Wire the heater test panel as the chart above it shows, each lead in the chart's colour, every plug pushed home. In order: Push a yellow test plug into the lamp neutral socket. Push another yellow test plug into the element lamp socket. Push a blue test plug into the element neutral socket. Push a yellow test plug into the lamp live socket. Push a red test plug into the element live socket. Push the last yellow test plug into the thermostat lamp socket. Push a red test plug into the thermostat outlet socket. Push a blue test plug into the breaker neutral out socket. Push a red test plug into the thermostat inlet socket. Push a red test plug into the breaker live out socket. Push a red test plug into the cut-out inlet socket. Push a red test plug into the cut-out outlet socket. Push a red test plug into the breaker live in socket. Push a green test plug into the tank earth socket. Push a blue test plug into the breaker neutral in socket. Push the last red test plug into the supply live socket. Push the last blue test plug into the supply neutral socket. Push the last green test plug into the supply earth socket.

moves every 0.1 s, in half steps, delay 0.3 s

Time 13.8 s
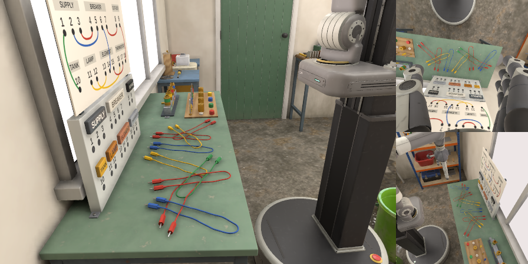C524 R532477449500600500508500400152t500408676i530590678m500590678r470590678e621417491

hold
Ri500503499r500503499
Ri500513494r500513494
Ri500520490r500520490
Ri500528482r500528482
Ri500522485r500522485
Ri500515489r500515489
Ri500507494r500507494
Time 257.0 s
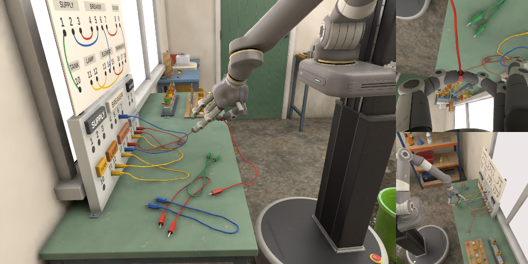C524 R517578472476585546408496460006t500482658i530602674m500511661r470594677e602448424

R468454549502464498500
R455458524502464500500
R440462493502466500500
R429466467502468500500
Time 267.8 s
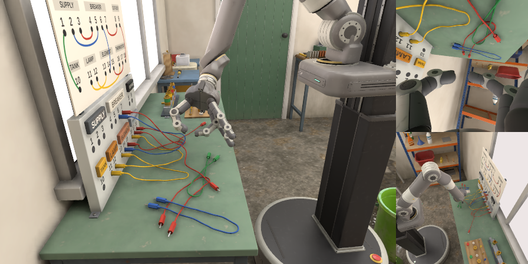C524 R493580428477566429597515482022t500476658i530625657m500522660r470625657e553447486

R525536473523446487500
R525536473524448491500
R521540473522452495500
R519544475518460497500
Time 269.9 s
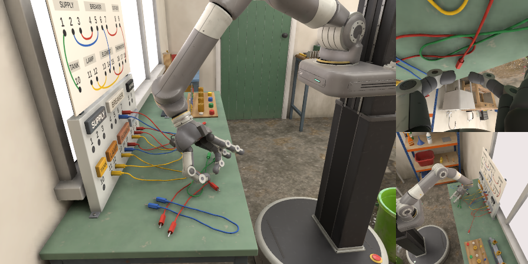C524 R507609413544585471564493577022t500476658i530625657m500522660r470625657e540480453

R502504502t500504500m500495500
Rt500503500m500495500
Rt500503501m500495500
R502504502m500495500
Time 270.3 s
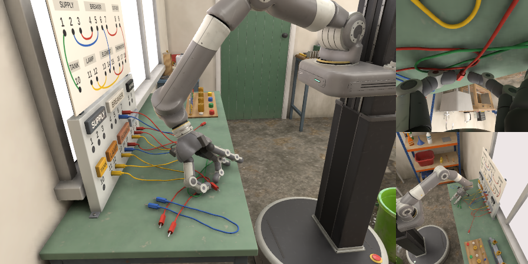C524 R507614413545585471563493577016t500479658i530625656m500518660r470625657e540483453

Rt500503500m500495500
Rt500501500m500495500
Rt500506497i500496504m500489494r500498502
Rt500514492i500493506m500478485r500495505
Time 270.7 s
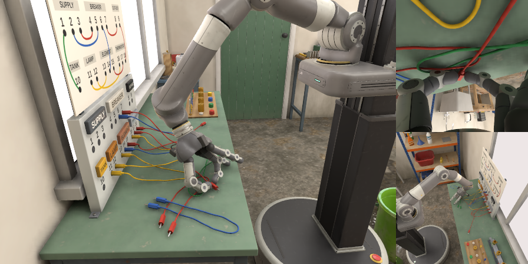C524 R507614413544585471563493577009t500481658i530626656m500513660r470625657e540482453

Rt500520487m500470477r500492507
Ri500492507r500492507
Rt500521487r500492506
Ri500493506r500491506
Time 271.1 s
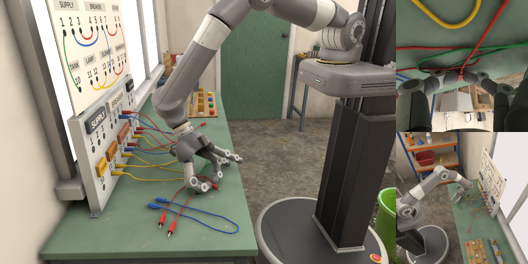C524 R507614413545585471563493577006t500481658i530624657m500511660r470622660e540482453

Ri500491507r500493505
Ri500491508r500492505
R502500500i500492506r500492505
R502492500
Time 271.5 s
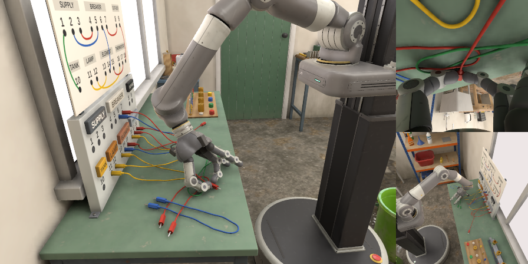C524 R507614413545585472563492577006t500482659i530623659m500511660r470611668e540482452

R500474500t500521486i500492506r500495503
R498456504496506500500i500492506r500496502
R495442518498516500500t500520487i500492505m500472480
R491434532500524500500t500517489i500492505m500476484r500496502
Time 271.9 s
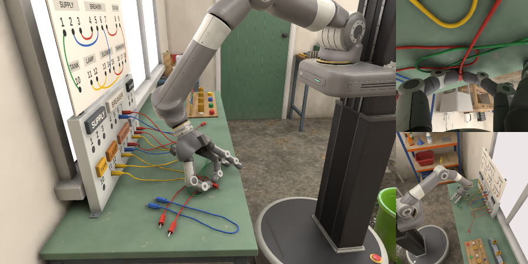C524 R507612413545585472563492577006t500482659i530617663m500511660r470603673e540480453

R486432545500538500500t500513492i500492505m500481489r500494503
R482434555500548500500t500511493i500492505m500485491r500495502
R479436565500556500500t500512493i500492505m500483490r500498501
R479438569500558498500t500514491i500492504m500480487
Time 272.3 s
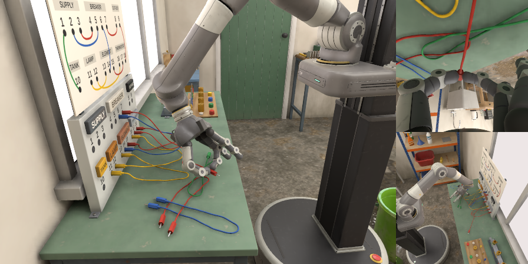C524 R505599418540585465574493567005t500482659i530608670m500511660r470599675e544467459

R477440569500560498500t500516490m500478485r500499500
R475442567500560500500t500517489i500497501m500475483r500500499
R473446565500558500500t500519487i500497501m500473480
R469452565500558498500t500521485m500470477r500500499
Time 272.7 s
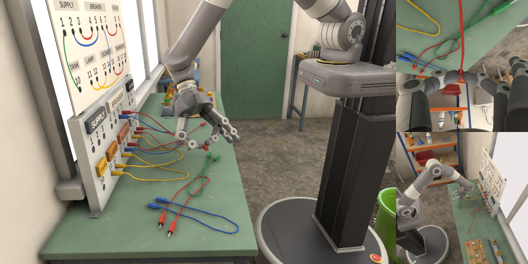C524 R501587430524585453594493535006t500482659i530599675m500511660r470596676e550454468

R463458562500560498500
R459462560502560498500m500470478r500499501
R459466558502558500500
R457468556500560500500
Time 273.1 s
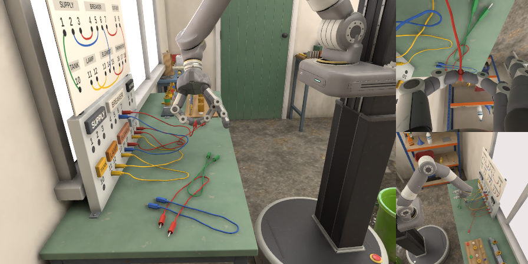C524 R493574446498585447598492483005t500482659i530595676m500511660r470595676e562440478

R455466558500560500500
R453466558502560500500
R451468558502560500500
R447468558502560500500
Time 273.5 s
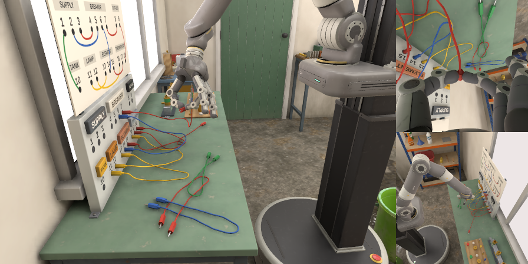C524 R484566460474585454580491440005t500482659i530594676m500511660r470594677e569434480

R439470561500560500500
R433472563500558500500
R429484557502552500500
R428500547502544500500
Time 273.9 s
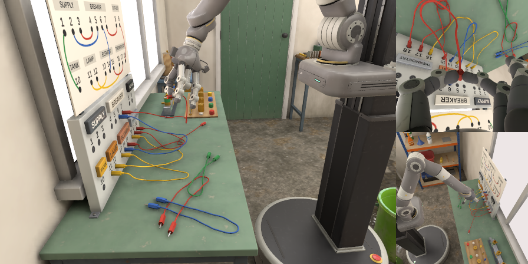C524 R472559474457585471544491411005t500482659i530594676m500511660r470594677e572432478

R434522533502532500500
R443538522502520500500
R454550510
R462554502500502502500
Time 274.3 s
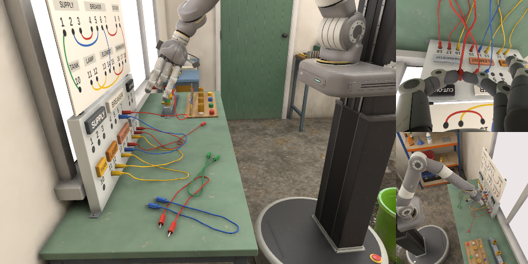C524 R457557486450585488508491401005t500482659i530594676m500511660r470594677e565439471

R472546499
R480534499
R486522497t500520486m500472480
R490512500t500517489i500496501m500477485r500497501
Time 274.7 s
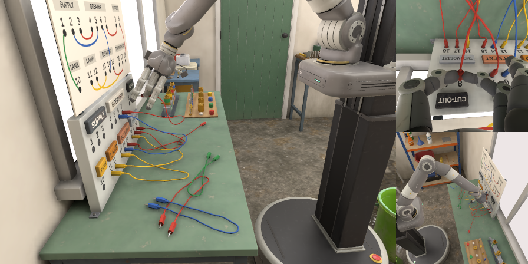C524 R447567489449586492501491400005t500482659i530594676m500511660r470594677e555448471

Rt500514491i500493503m500480488r500495502
R500500500t500512493i500496502m500484491
Ri500501500r500499500
Rr500502499
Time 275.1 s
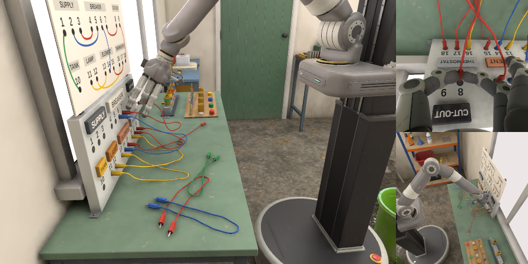C524 R444571488449585492502491400005t500482659i530592677m500511660r470593677e553450471

hold
R500500500i500503499r500503499
R496500500500496500500
R490498502500492500500
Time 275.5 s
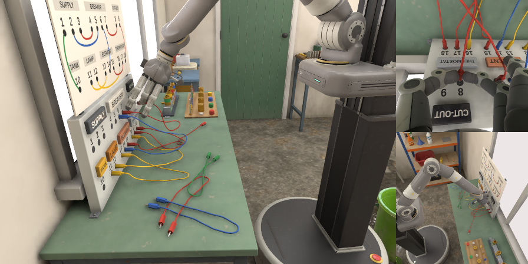C524 R444571488449585491502491400005t500482659i530592678m500511661r470591678e553450471

R488498501500490500500
R490498502500490500500
R490500500500494500500
R490500500
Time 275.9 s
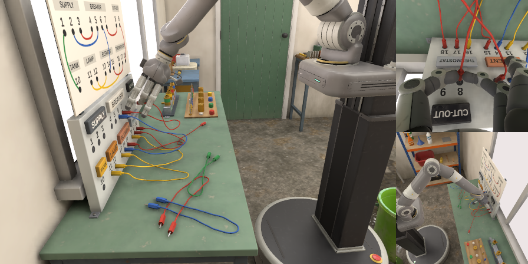C524 R442571489449585489506491401005t500482659i530594677m500511661r470593677e551451472

R490500500
R492500502
R492500500t500513492m500482489r500501499
R492498500t500515491m500479487
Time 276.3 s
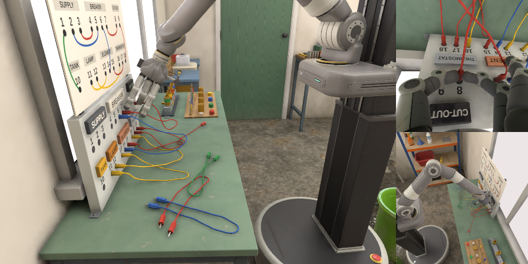C524 R440571488449585488510491401005t500482659i530594677m500511661r470593677e550452473

R490498500t500517489m500476484
R490498498t500518488m500474482
R488498497t500520487m500471479
R486496497t500522485m500469476
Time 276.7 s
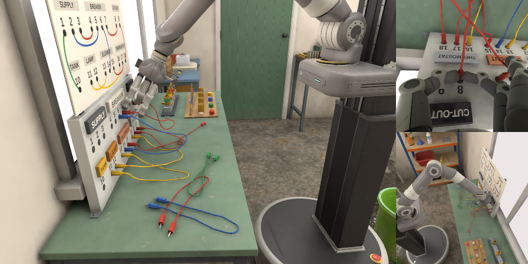C524 R439571489450585488510491401005t500482659i530594677m500511661r470594676e549454473

R484496497
R482496495
hold
hold
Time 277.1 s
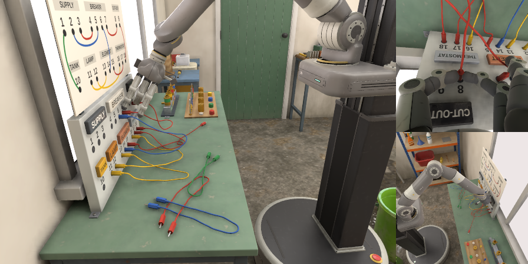C524 R438571489450586487511492401005t500482659i530594677m500511661r470595676e548454473

R492498498500504500500i500501499m500469477
R500500500500502500500t500516489i500508496m500477484r500504498
Rt500506495i500520488m500493494r500514493
R502500500t500498499i500523486m500505499r500520489
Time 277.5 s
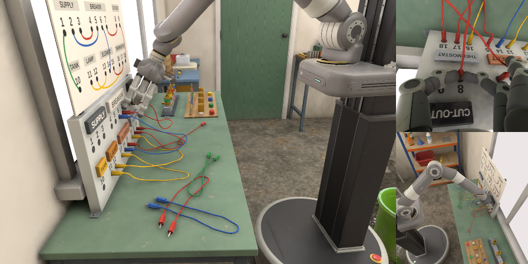C524 R438571489450586487512492401005t500482659i530594677m500511661r470595676e548454473

R514502499t500497499i500520486m500507499r500525484
R528508497502504504500t500497499i500513490m500508500r500518487
R528510497502504506500i500508493m500505500
R520510497502504504500m500502500
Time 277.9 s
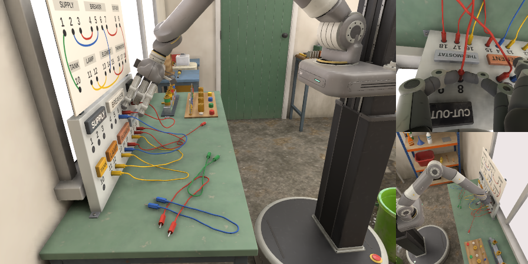C524 R438571489450585487512492401007t500482658i530614665m500513660r470610668e549453473

R510508498
Rm500499500
hold
R500498500t500505500m500496500
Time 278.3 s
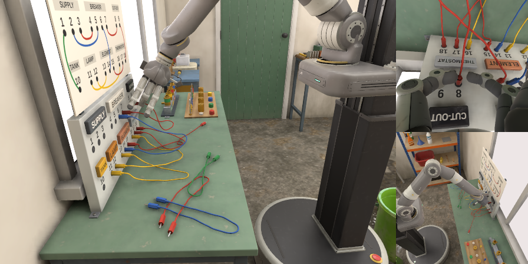C524 R443573488447584489510493401016t500480658i530624657m500519660r470624657e551451474

Rm500495500
hold
Rt500501499i500500501m500497498r500499501
Rt500506496i500498503m500489494r500495505
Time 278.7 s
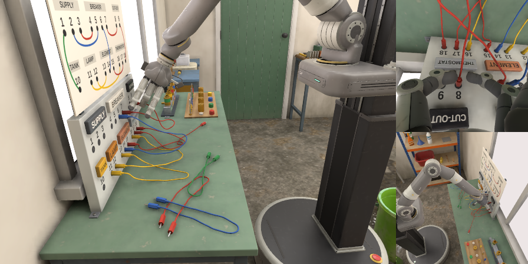C524 R443574488447584489509493401012t500481658i530624657m500517660r470624657e552450474

Rt500500499i500499501m500497499r500500501
Rt500505498i500496503m500492497r500496503
Rt500506498i500493506m500492497r500493505
Rt500499502i500502498m500505503r500504497
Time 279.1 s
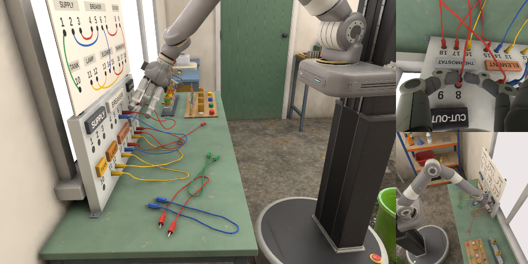C524 R443573488447584489509493401000t500486656i530624658m500509657r470622659e552450474

R494500500m500506504r500508493
R488498499t500500501m500501502
R486500499t500505498i500497503m500492497r500502498
R486500499t500509495i500493506m500484491r500497502
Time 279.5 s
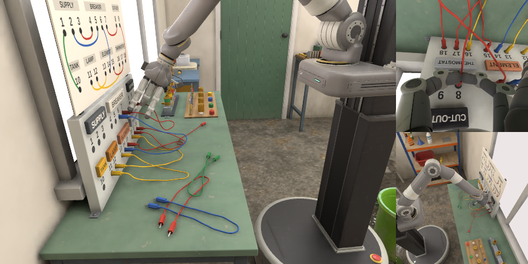C524 R443573488447584489509493401000t500486657i530621660m500509658r470617664e551451474

R482498499t500513492m500479486r500494505
R478498499t500515491i500492506m500477484r500494505
R474498497t500517490i500492506m500475483r500495503
R476498497t500518489i500492505m500473481r500495503
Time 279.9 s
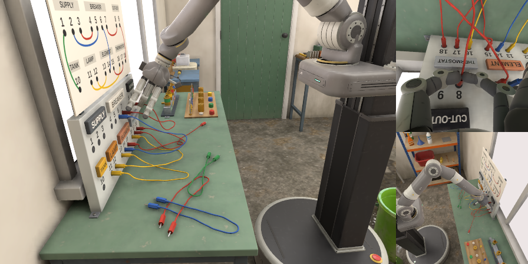C524 R441574488447584489509493401000t500486657i530619662m500509659r470617664e550453473

R476496497t500515491i500492505m500476485
Rt500513492i500492505m500479487r500494503
Rt500511494i500492504m500482490
Rt500509496i500495502m500486493
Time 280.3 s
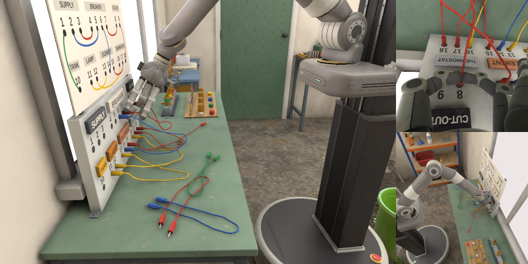C524 R440574488448585489509493401000t500488656i530610668m500508658r470609669e549454473

Rt500507497i500501500m500489495r500498501
Rt500504498i500506497m500493497r500501499
Rt500503499i500507496m500494498r500503498
R480498497t500498500i500510493m500502500r500506496
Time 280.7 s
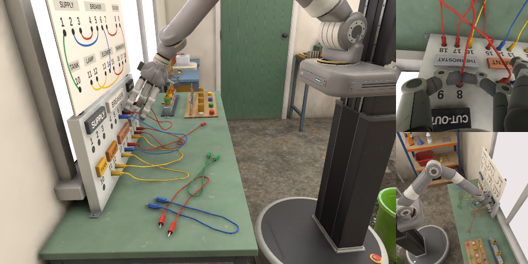C524 R440574488447584489509493401000t500487656i530602672m500508658r470606670e549454473

R486496497t500491502i500515489m500510502r500515489
R494496498t500489502i500514489m500513503r500516488e504494510
R506492500t500488503i500511492m500513503e509486512
R518488505t500489503m500506501e516480509
